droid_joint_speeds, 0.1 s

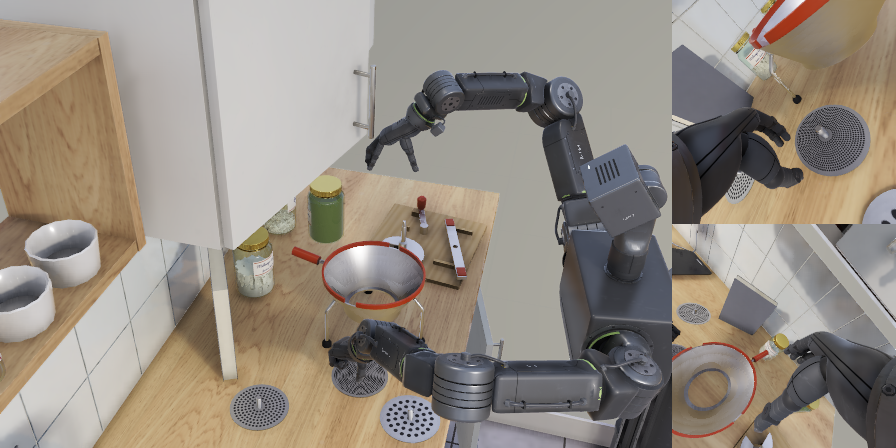R joints -15 135 40 95 116 -69 34, 502 -268 421, 0 0 -100, 100 0 0, 81, tips 13 -10 103, 18 89 104, 3 90 105, -11 90 102, -24 88 86. L joints 106 24 -122 95 82 -30 34, 562 13 73, 0 0 -100, -71 71 0, 39, tips 13 -14 104, 20 -65 105, 5 -65 105, -8 -34 56, -18 -33 50. Torso joints 865. Base. Camera 458 1158 1268, 10 -81 -58, -99 -12 0

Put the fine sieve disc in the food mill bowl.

[0.00, -0.01, -0.01, 0.03, -0.01, 0.02, 0.02, 0.00, 0.000, 0.000, 0.000, 0.000, 0.000, 0.000, 0.000, 0.000, 0.000, 0.000, 0.000, 0.000, 0.000, 0.000, 0.000, 0.01, -0.31, 0.02, 0.03, -0.31, -0.06, 0.55, 0.52, 0.000, 0.000, 0.000, 0.000, 0.000, 0.000, 0.000, 0.000, 0.000, 0.000, 0.000, 0.000, 0.000, 0.000, 0.000, 0.008, 0.000, 0.000, 0.00]
